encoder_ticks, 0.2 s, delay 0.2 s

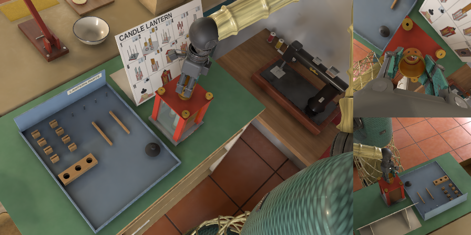R joints 138 46 41 126 -69 -65 48, 589 -208 251, 1 0 -100, 22 -97 0, 52. Torso joints 723. Base. Camera 356 394 1056, 19 -50 -85, -79 -59 17
3617,2568,2519,3478,1265,1312,2599,52,723,0,0,2048

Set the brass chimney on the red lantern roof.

3615,2564,2515,3481,1263,1314,2607,44,723,0,0,2048
